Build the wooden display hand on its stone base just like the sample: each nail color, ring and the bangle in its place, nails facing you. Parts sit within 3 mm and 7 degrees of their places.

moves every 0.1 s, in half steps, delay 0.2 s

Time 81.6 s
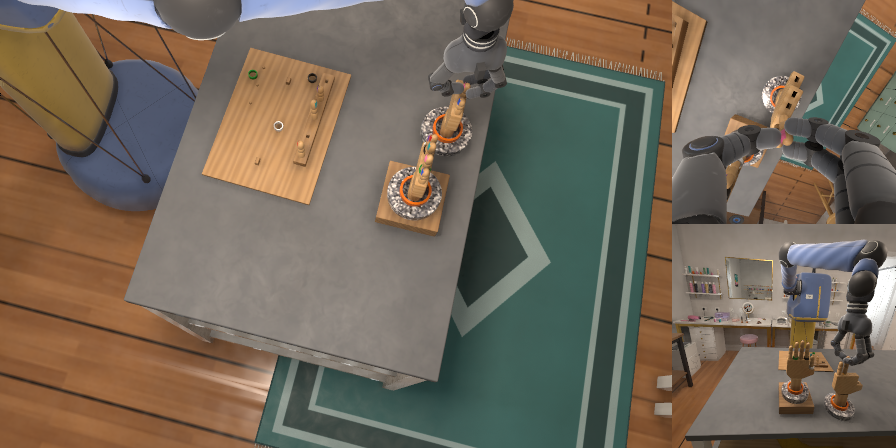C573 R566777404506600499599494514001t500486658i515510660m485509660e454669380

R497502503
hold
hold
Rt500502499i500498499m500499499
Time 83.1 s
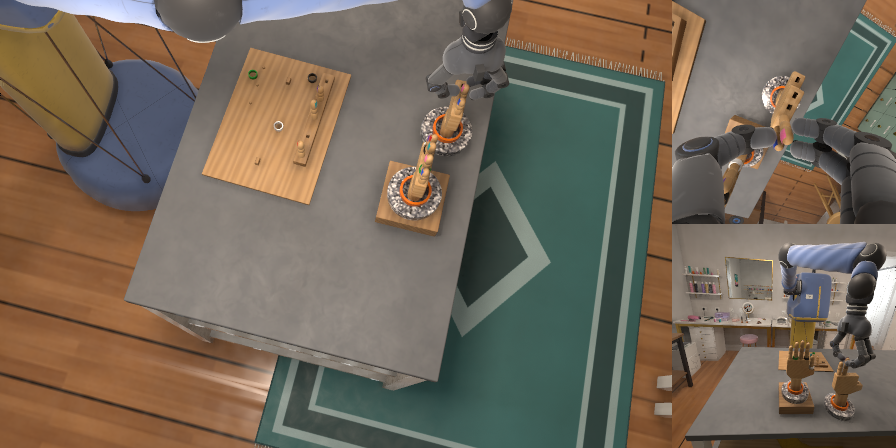C573 R566779404506600499599494514017t500479659i515518660m485519660e454669379

R454456518499494501500
R420484528499492501500
R398512537500490503500e462484435
R389526539501488504500
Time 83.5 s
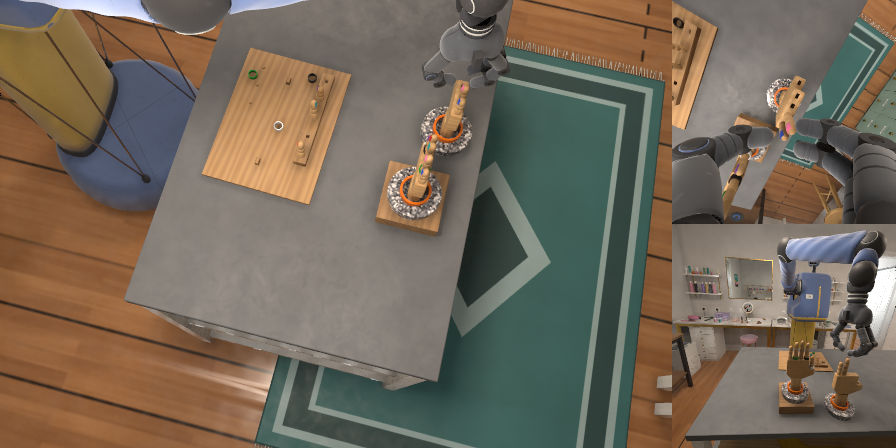C573 R561769406506600499599494516025t500476659i515523660m485523660e450662376

R388536543501488504500
R388542543501490504500e473514446
R388544541501490504500e478514455
R389544542501488504500e482516462
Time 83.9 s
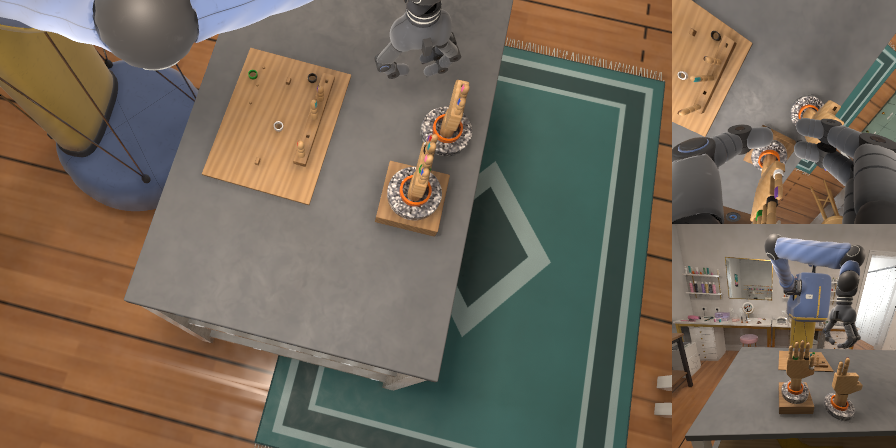C573 R538774414506600499597495524026t500476659i515523660m485524660e441659361

R389546542501488504500e484522465
R391550541501490504500e489528470
R392550539501490504500e491528473
R392552539501490504500e495528480
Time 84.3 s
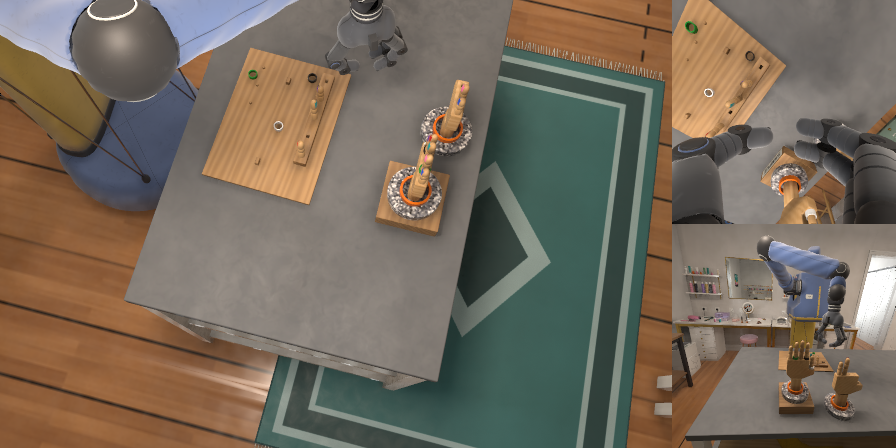C573 R513784422504600499594496533026t500476659i515523660m485524660e436661351

R392552539500490503500e498530483
R392552539500490503500e502534487
R394554538501490504500e506534492
R395554537501490504500e510536499
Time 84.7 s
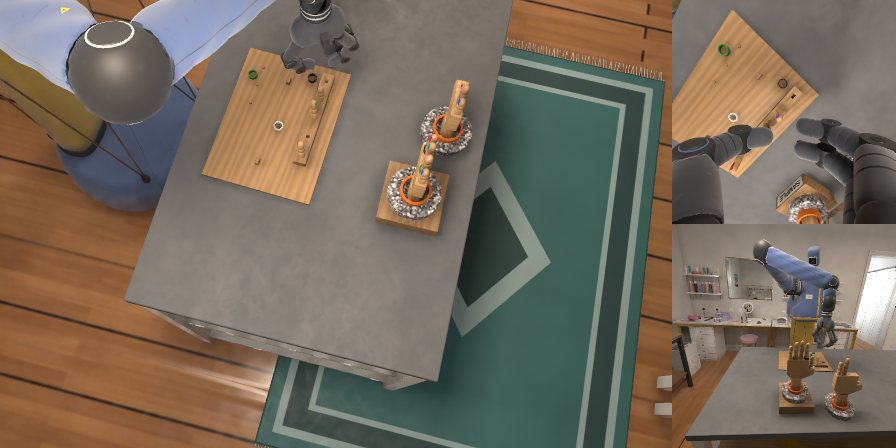C573 R490796430503600499592497540026t500476659i515523660m485524660e434666347

R398554537500490503500e514538503
R402554536500490503500e517542506
R415548532501490504500e515540505
R431540525501492501500e513536505
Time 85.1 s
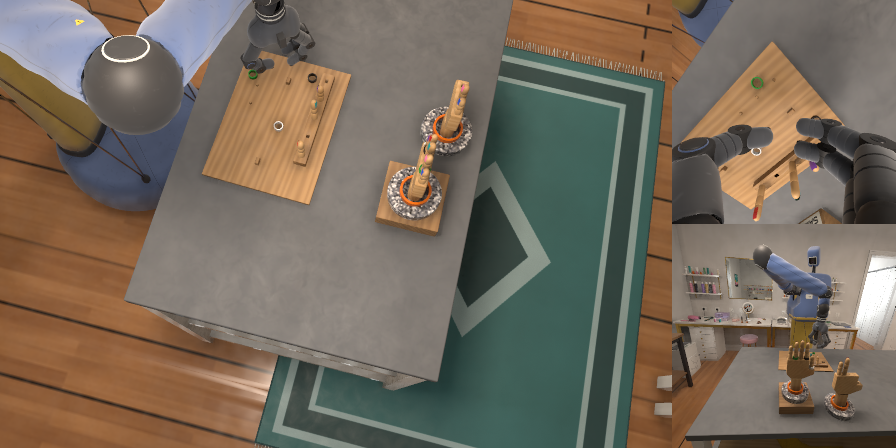C573 R466808438502600499588499547026t500476659i515523660m485524660e437673347

R451530518501494501500
R471522513
R486512508
hold
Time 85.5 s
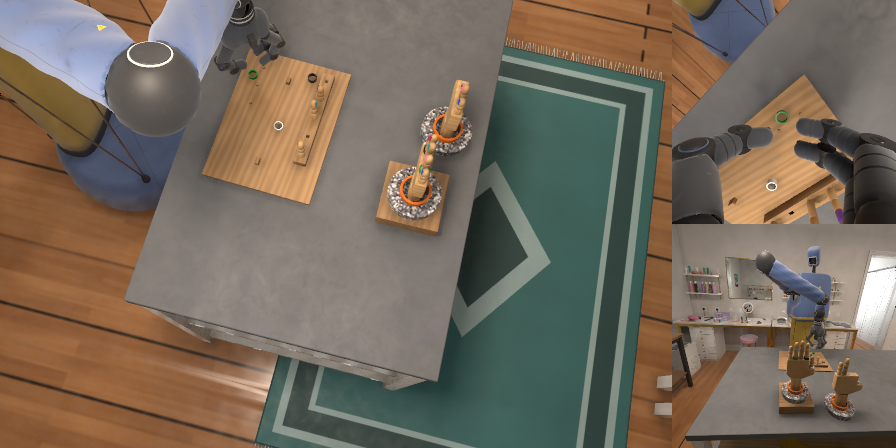C573 R451818443501600500585500552026t500476659i515523660m485524660e440680349

R499498501
hold
hold
hold
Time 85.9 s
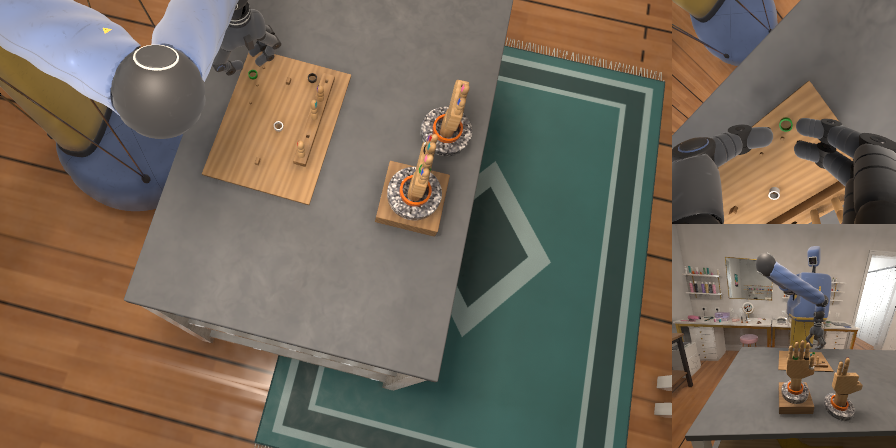C573 R450819444500600500585500552026t500476659i515523660m485524660e441682350

hold
R500498503
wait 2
R500510503
R501522504
R503534506
